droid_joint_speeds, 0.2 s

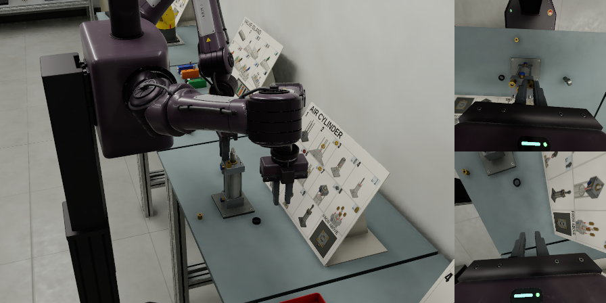R joints 118 58 -127 128 -71 4 76, 371 -239 173, 0 0 -100, 99 -17 0, 19. L joints 140 -5 -133 129 -26 16 -150, 301 15 173, 0 0 -100, 5 100 0, 12. Torso joints 826. Base. Camera -108 -1211 966, 28 81 -52, 95 -32 0

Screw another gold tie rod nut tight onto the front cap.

[0.00, 0.01, 0.00, 0.00, 0.00, 0.00, 0.00, 0.83, 0.00, -0.01, 0.00, -0.02, 0.00, 0.04, -0.02, 0.75, 0.000, 0.000, 0.000, 0.00]
